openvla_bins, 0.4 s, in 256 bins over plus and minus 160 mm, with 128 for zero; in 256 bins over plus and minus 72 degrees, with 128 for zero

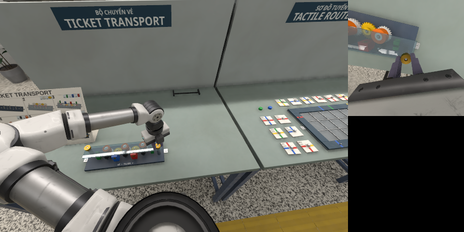R -77 139 647, 0 69 72, 85 -38 37, 25. Base. Camera 1473, 0 -69 -72

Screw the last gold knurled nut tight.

128 128 128 128 188 190 0 128 128 128
